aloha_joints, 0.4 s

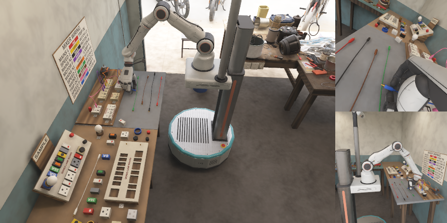R joints 4 50 97 -112 -59 75, 583 105 -3, -14 2 -99, 18 98 -1, 8, tips 24 46 154, 25 87 156, 9 62 105, -14 57 93, -30 56 84. Torso joints 584. Base. Camera 201 1439 1132, 6 -70 -71, -100 -8 0
[0.065, 0.866, 1.687, -1.958, -1.029, 1.314, 0.06, 0.024, 0.046, 0.154, 0.025, 0.087, 0.156, 0.009, 0.062, 0.105, -0.014, 0.057, 0.093, -0.030, 0.056, 0.084, 0.584, 0.000, 0.000, 0.000]

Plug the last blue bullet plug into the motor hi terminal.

[0.065, 0.870, 1.687, -1.954, -1.025, 1.308, 0.00, 0.024, 0.053, 0.154, 0.025, 0.083, 0.156, 0.009, 0.062, 0.105, -0.015, 0.057, 0.093, -0.030, 0.056, 0.084, 0.584, 0.000, 0.000, 0.000]
